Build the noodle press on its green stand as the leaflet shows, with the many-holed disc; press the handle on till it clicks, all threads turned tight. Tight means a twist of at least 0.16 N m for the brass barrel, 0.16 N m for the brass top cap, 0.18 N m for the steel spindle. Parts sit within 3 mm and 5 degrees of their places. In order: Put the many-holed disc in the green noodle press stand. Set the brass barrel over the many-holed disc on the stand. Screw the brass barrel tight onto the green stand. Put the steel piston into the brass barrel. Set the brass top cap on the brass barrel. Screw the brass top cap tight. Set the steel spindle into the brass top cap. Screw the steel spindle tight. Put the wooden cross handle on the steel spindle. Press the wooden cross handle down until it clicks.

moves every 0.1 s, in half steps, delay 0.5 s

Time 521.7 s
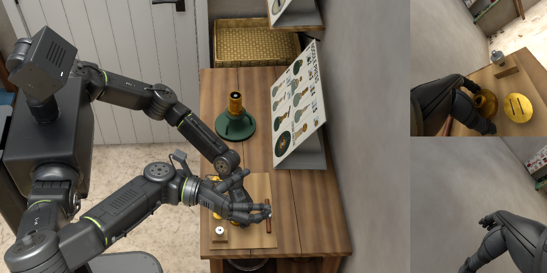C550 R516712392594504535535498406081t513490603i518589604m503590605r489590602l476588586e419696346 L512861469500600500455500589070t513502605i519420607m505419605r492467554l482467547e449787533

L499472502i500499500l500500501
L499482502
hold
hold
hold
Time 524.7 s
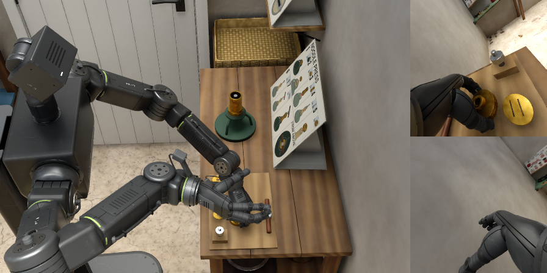C550 R516712392594504535535498406081t513490603i518589604m503590605r489590602l476588586e419696346 L512862468500600500455500589054t512496605i520429605m505429605r492466555l482467550e450788531

Lm500507499l501500498
Lt501485499i500508500m500508499r500500498l501500498
Li499509499m500509499r500500498
L497494500500496500500r500500498l500500498
L497486500500490500500r500500498l500500498
L499472502500480500500
L498458503500470500500t501484499m500507499r500500498l500499498
L497448508498462499500
L497442518498456499500
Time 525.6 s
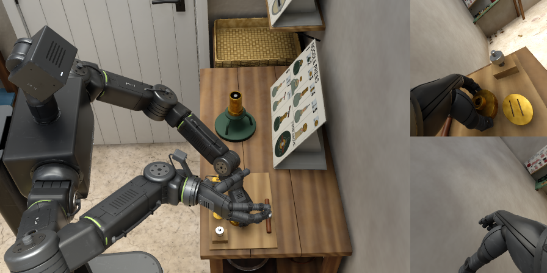C550 R516712392594504535535498406081t513490603i518589604m503590605r489590602l476588586e419696346 L511862468500600500454500589051t512494605i520430605m505430606r492467551l483467546e449787532

L499438536498454499500r499499499l500499499
L499440556500452500500
L499442580500452500500e472486564
L499444595500452500500e470484567
L499444602500452500500r500499499l500499499e467480567
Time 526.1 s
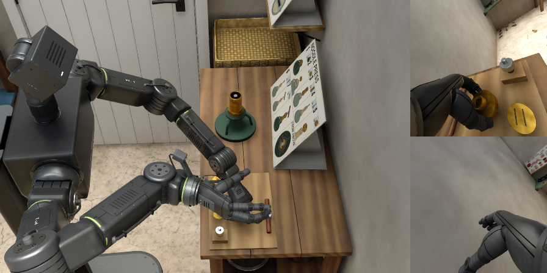C550 R516712392594504535535498406081t513490603i518589604m503590605r489590602l476588586e419696346 L511854470500600500436500577051t512494605i520430605m505430606r492467549l482466544e448785538

L500446603500452500500e466480562
L500446603499452502500
L500446603499452502500
L499446602500452500500
L499446602500452500500
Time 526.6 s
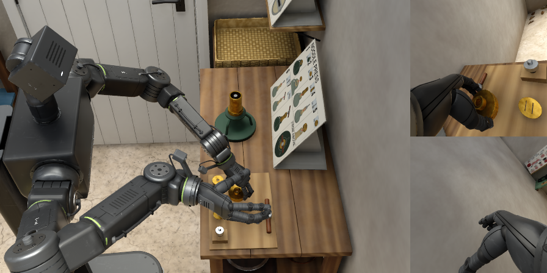C550 R516712392594504535535498406081t513490603i518589604m503590605r489590602l476588586e418696346 L512842486500600500414500550051t512494605i520430605m505430606r491466548l482465543e442783552

L500446603502452501500
L500446603502452501500
L500444603502454501500
L500444603500454500500e478466534
L500444603500452500500e482462532
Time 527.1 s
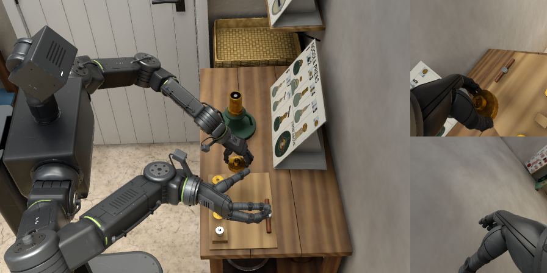C550 R516712392594504535535498406081t513490603i518589604m503590605r489590602l476588586e419696346 L512831507501600500401501517051t512494605i520430605m505430606r492465547l482465543e434778564

L499446602500452500500
L499450602499452502500
L500454603500452500500
L501466606502452501500
L500478608502452501500
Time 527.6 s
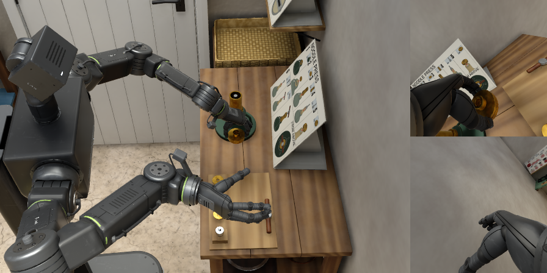C550 R516712393594504535535498406081t513490603i518589604m503590605r489590602l476588586e419696346 L513820529501600500402501482051t512494605i520430605m505430606r492465547l482465543e429771572

L499490612502452501500
L499498612500452500500
L499508602500452500500e500490503
L499514585500454500500e510486500
L499522560502456501500e521486495
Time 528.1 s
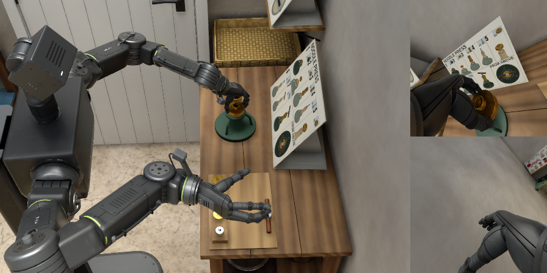C550 R516712393594504535535498406081t513490603i518589604m503590605r489590602l476588586e419696346 L513811552500600500414500449051t512494605i520430605m505430606r492465547l482465543e425766576

L499524536503460500500e526490491
L498524516503470500500e524494490
L499516504501478498500e519496491
L497508500
hold
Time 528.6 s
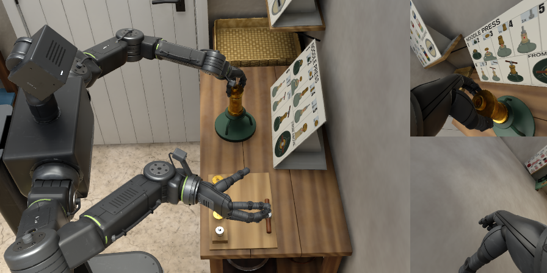C550 R516712393594504535535498406081t513490603i518589604m503590605r489590602l476588586e419696346 L514813572500600499437499423051t512494605i520430605m505430606r492465547l482465543e425764577

hold
hold
hold
hold
hold
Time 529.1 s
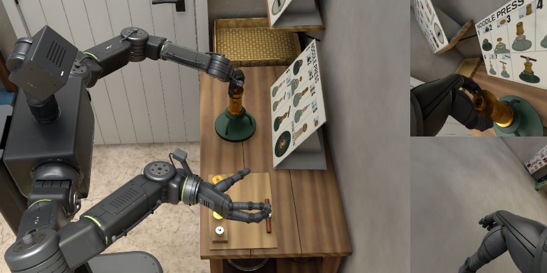C550 R516712393594504535535498406081t513490603i518589604m503590605r489590602l476588586e418696346 L514817575500600500450500414051t512494605i520430605m505430606r492465547l482465543e428763576

hold
hold
L498496496
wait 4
L498500499
L498502499
L497506500e506494499
L497508500e504488501
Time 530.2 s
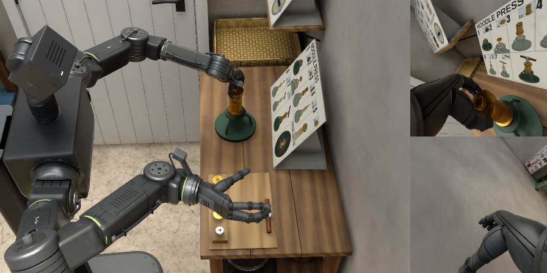C550 R516712393594504535535498406081t513490603i518589604m503590605r489590602l476588586e419696346 L514817574500600500449500414051t512494605i520430605m505430606r492465547l482465543e428763575

L497508500
L498508499
L498508499
L498508499
L497508500
L497508500
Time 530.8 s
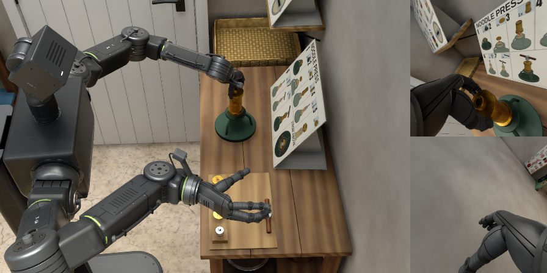C550 R516712393594504535535498406081t513490603i518589604m503590605r489590602l476588586e419696346 L514819574500600500449500414051t512494605i520430605m505430606r492465547l482465543e429762576

L497508500
hold
hold
hold
L498500499
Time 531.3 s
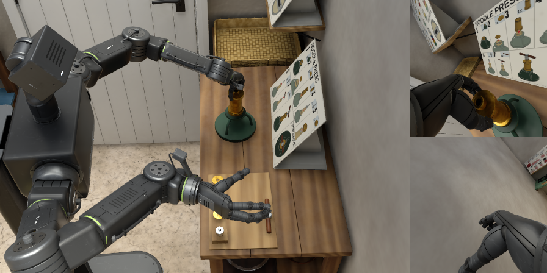C550 R516712393594504535535498406081t513490603i518589604m503590605r489590602l476588586e419696346 L514821574500600500449500414051t512494605i520430605m505430606r492465547l482465543e429763575

hold
L498500499500524500500
L498500499500566500500
L500500497500604500500
L498500496500626500500
L497502498500630500500
L497500498500626497500
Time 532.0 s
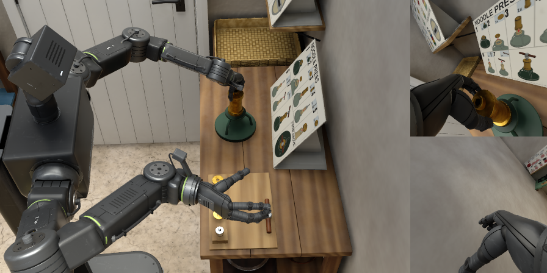C550 R516712393594504535535498406081t513490603i518589604m503590605r489590602l476588586e419696346 L514822574500600500449500414051t512494605i520430605m505430606r492465547l482465543e429763575

L497500498500620497500
L498500499500616497500t503486499m500509498r500499499
L498500499500616497500
L498500496497622498500
L498500496497624498500t501489499i500508500m500507499
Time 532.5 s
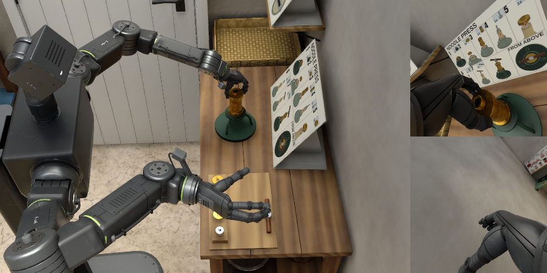C550 R515711393594504535535498406081t513490603i518589604m503590605r489590602l476588586e419696346 L514822574498600500404498474051t512493605i520429605m505429606r492465547l482465543e420758581

L496500495497594498500t500496500i500503500m500503500
L496500495497554498500t499500500i500499500m500499500
Lt499501500m500498500
L495500497500502500500t499501500i500498500m500498500e508494499
L496498499502462501500t500502500i500497500m500497500
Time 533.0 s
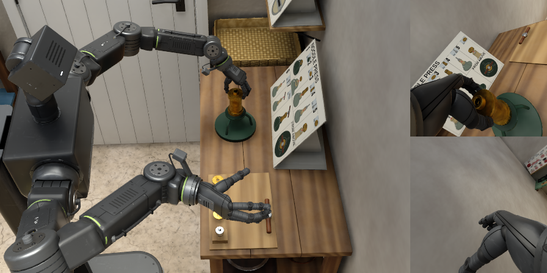C550 R516712393594504535535498406081t513490603i518589604m503590605r489590602l476588586e419696346 L514822574499600501423499564051t513493605i520429605m504430605r492464547l482465542e428762576

L497498500502418501500t500504500i500494500m500494500r500501501l500500501
L496496499500388500500i500495500m501495500r500503503l501502502
L494496498500380497500t500502500i500497500r500500504l500502504
L493494495498382496500r500501503l501502504
L497496493498386496500r500500505l500501504
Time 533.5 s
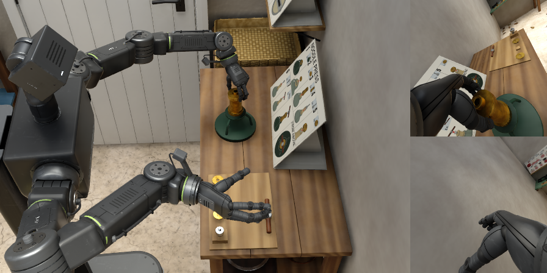C550 R516712393594504535535498406081t513490603i518589604m503590605r489590602l476588586e419696346 L514822574500600500439500579056t512496605i520427605m504428606r492464547l482465542e432762574

L499496494498384496500l500500503
L502498497500376497500r500500504
L503496500501370498500t500496500i500505500m500504500l500500502
L502496501501366498500
L500496500504380498500t500496500i500505500m500505500
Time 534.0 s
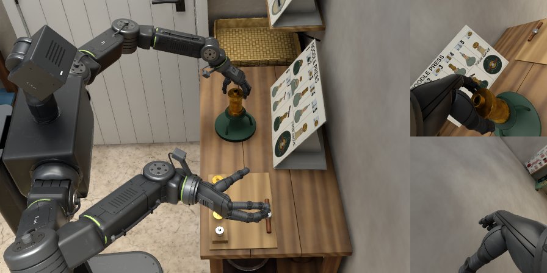C550 R515711393594504535535498406081t513490603i518589604m503590605r489590602l476588586e419696346 L513822574498600501401498513064t512499605i520422605m505423606r492466551l482467546e419757582

L498498499503420500500t500496500i500505500m500505500
L497498498t500496500i500505500m500505500
Lt500496500i500501500m500500499
Lt501496500i499502500m500502499
Lt501490500i499505500m500505499r500500498l500500498
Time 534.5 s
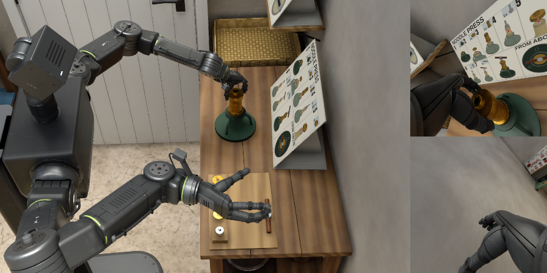C550 R516712393594504535535498406081t513490603i518589604m503590605r489590602l476588586e419696346 L514822574500600499429499430057t512496605i520426605m505426606r492466555l482467550e426762577

Lt501485499i499509500m500509499l501500498
L497498500500502500500t501486499r500500497
L497500500500534500500t501486499i499510500m500509499l501499498
L497500500500576500500r500500498
L497500498500612500500r500500498l500500498
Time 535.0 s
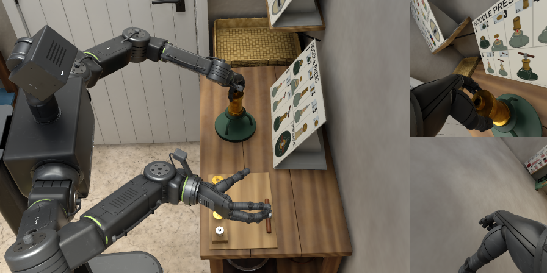C550 R516712393594504535535498406081t513490603i518589604m503590605r489590602l476588586e419696346 L514822574500600500449500414054t512493605i520428605m505427605r492466555l482467550e429763575

L496502499500628500500t500485498r500500498l500500498
L496502499498630499500
L496502499498624499500r500500498l500500498
L497500500498618499500
L499500502500616500500t500487499i498511499r500499498l500499498
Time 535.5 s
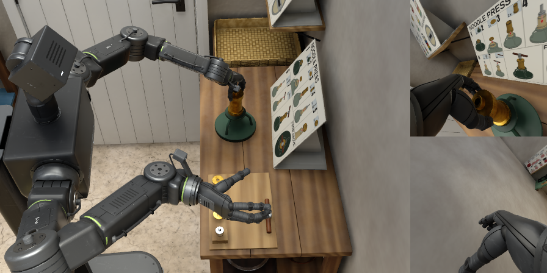C550 R516712393594504535535498406081t513490603i518589604m503590605r489590602l476588586e419696346 L514822574499600500423500436051t513492605i521429606m505429605r492466552l483466546e424761579

L499500502498618499500
L497500500498624499500
L498500499497618498500t499491500i499507500m500506500
L497500498497584498500t500498500i500501500m500501500
L497500498498544499500t500501500i500499500m500499500l500501501
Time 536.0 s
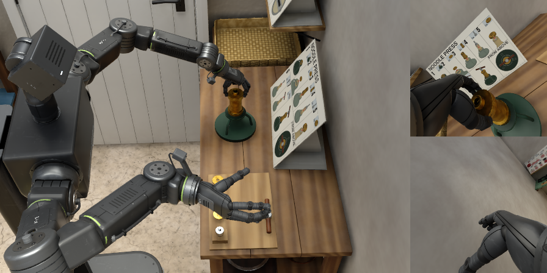C550 R516712393594504535535498406081t513490603i518589604m503590605r489590602l476588586e419696346 L514822574499600501402498521051t513492604i521428606m505428605r492466549l482466544e420758581

L497500498i500498500m500498500
L498500499502490501500t500501500i500498500m500498500
L497498500502448501500t500502500i500497500m500497500e456488530
L497498500502408501500t499506500i500495500m500495500r500500502l500500501
L496498499500384500500t499505500m500496500r500502503
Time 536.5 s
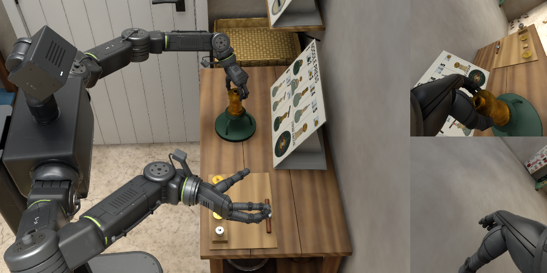C550 R516712393594504535535498406081t513490603i518589604m503590605r489590602l476588586e419696346 L514822574500600500439500579053t513494605i520428605m505428605r492465548l482466543e432763573

L495498497500380497500i500498500m501498500r500501505l500500503
L496498495498384496500t500501500
L497498493498386496500
L502496494498382496500r500500502l500500501
L502496497500374497500r500500502l501501503
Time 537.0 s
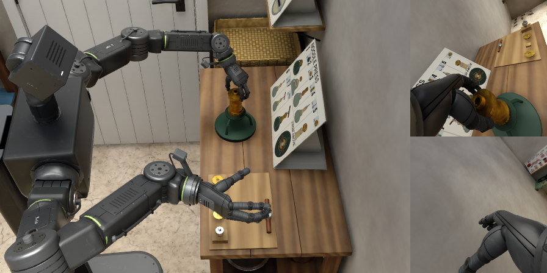C550 R516712393594504535535498406081t513490603i518589604m503590605r489590602l476588586e419696346 L514822575498600502418498557062t513498605i520423605m505423605r492465549l482467544e424760579

L503494500502368497500t500495500i500505500m500505500
L500496500504364498500
L498496499504390498500i500505500m500505500
L497498498503434500500t500496500i500505500m500505500
Lt500496500i500505500m499500500
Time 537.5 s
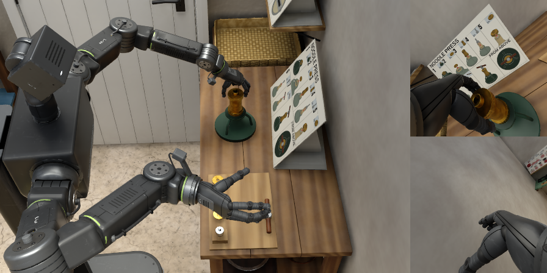C550 R516712393594504535535498406081t513490603i518589604m503590605r489590602l476588586e419696346 L513822574498600499406498466065t513500605i520422605m506422605r492467554l482467548e420758581

Lt500496500i499500500
Li499502500m500503500
Lt501491500i499505500m500507499r500500498l500499499
Lt501486499i499509500m500510499l500500498
L497500500500508500500i499509500r500500497
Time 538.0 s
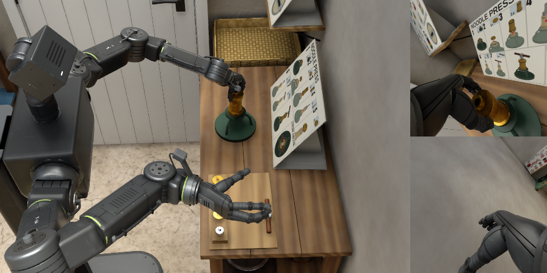C550 R516712393594504535535498406081t513490603i518589604m503590605r489590602l476588586e419696346 L514822574501600500448500415054t512495605i521428605m506427605r492466555l483468550e429764575

L497500500500546500500t501486499i499510500m500509499l500500498
L497500500499588502500r500500498l501500498
L497500498499620502500i499509499r500500498
L497502498499630502500t500485499r500500498l501500498
L496502499498628499500
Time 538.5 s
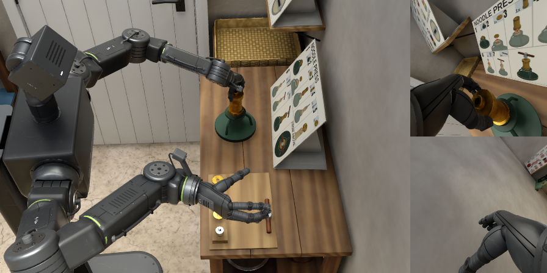C550 R516712393594504535535498406081t513490603i518589604m503590605r489590602l476588586e419696346 L514822574500600500449500414052t513492605i520428605m505428605r492466553l482467548e429764575

L496500499498622499500t499486499r499500498l500500498
L497500500498618499500
L497500500498616499500
L499500502497620498500m501510499r500499499l500499499
L499500502497626498500
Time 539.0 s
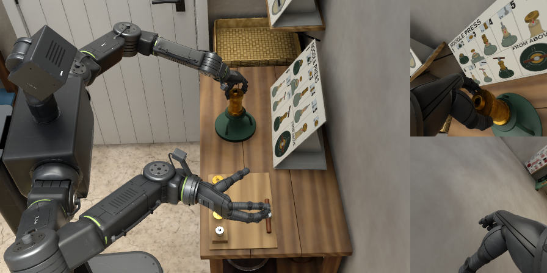C550 R516711393594504535535498406081t513490603i518589604m503590605r489590602l476588586e419696346 L514822574498600500403498475051t513492605i520428605m505428605r492467550l483467545e420759581

L498500499497608498500t500493500i499505500m500505500
L498500496497570498500t499500500i499500500m499500500r500501501l500501500
L498500496498532499500t499501500i500499500m499499500
Lt499501500i500498500m500498500
L497498500502478501500t499501500i500497500m500497500
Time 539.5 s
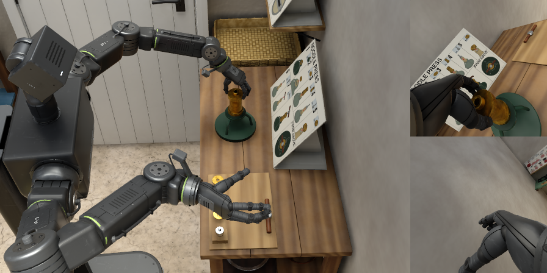C550 R515712392594504535535498406081t513490603i518589604m503590605r489590602l476588586e419696346 L514822574499600501419498558051t513492605i520428605m505428605r492466548l482466544e426762577

L497498500502434501500t500502500i500497500m500496500e443484538
L497498500502398501500t500504500i500496500m500496500r500500501l501500501
L494498498498382499500r500500502l500499503
L495498497498382496500m501499500r500499504l500500504
L497496493498384496500
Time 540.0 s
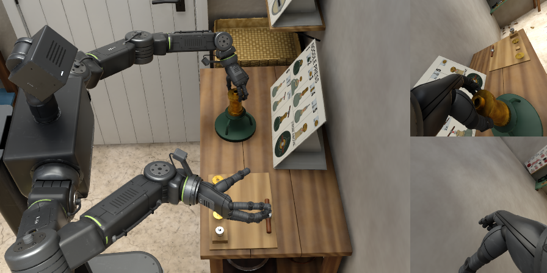C550 R516712393594504535535498406081t513490603i518589604m503590605r489590602l476588586e419696346 L514822574500600500438500579056t512495605i520426605m505426605r492467549l482467544e432764573

L500498493500386497500r500500502e488502504
L501496496500380497500r500500502l500500501
L501496498501372496500t501499500i500503500m500502500r500500502l500500502
L502496501502366497500t501497500i500506500m500505500
L500496500502368497500i500506500
